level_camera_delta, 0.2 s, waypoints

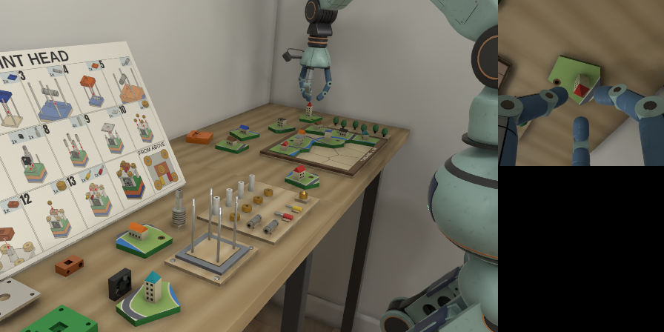R 216 303 1424, 0 100 -1, 42 1 91, 32, tips 0 -24 146, 20 12 147, -21 12 147. Base. Camera 380, 2 36 93, 100 -7 0

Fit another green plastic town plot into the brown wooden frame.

R499532502501500500501t500500500i500500500m500500500 B500500500
